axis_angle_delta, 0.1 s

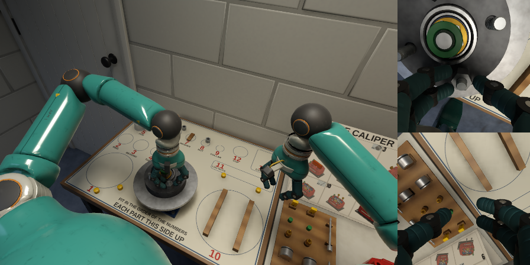R 424 -267 211, 0 0 -100, 55 84 0, 28, tips 0 -23 145, 12 22 146, -12 22 146. L 359 31 132, 0 1 -100, 43 -90 -1, 22, tips 0 19 145, 12 -21 146, -12 -18 146. Base. Camera 24 -195 710, 68 28 -67, 42 -91 5

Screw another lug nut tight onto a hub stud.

right position: 0.0 0.0 0.0; gripper: 2.8; thumb: 0.0 0.1 0.0; index: 0.0 -0.1 -0.1; middle: 0.0 0.0 0.0
left position: 0.1 0.1 0.0; rotation: 0.00 -0.02 1.00 29.5; gripper: 1.8; thumb: 0.0 -0.4 0.0; index: 0.0 0.4 0.0; middle: 0.0 0.3 0.1
